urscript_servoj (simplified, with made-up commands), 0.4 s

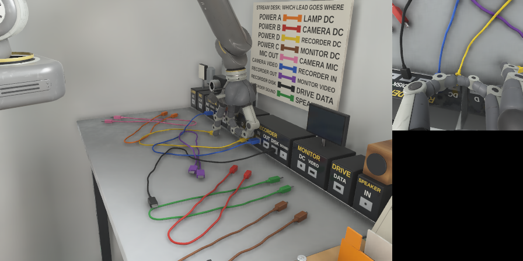R joints 24 52 12 95 -38 37 -80, 635 -180 898, 6 -11 -99, 21 97 -10, 0, tips 0 -12 157, 30 102 173, 0 6 159, -30 105 171. Torso joints 879. Base. Camera -112 -824 1267, 62 71 -34, 75 -66 0
servoj([0.4195, 0.9053, 0.2128, 1.6582, -0.6713, 0.6429, -1.3915])
rq_move(255)
set_thumb([0.000, -0.012, 0.157])
set_index([0.030, 0.102, 0.173])
set_middle([0.000, 0.006, 0.159])
set_ring([-0.030, 0.105, 0.171])
set_torso([0.879])
set_base([0.000, 0.000, 0.0000])

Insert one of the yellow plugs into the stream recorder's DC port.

servoj([0.5455, 0.8573, 0.3183, 1.7174, -0.6008, 0.7188, -1.5217])
rq_move(220)
set_thumb([0.000, -0.023, 0.158])
set_index([0.030, 0.124, 0.158])
set_middle([0.000, 0.020, 0.160])
set_ring([-0.030, 0.125, 0.157])
set_base([0.000, 0.000, 0.0001])
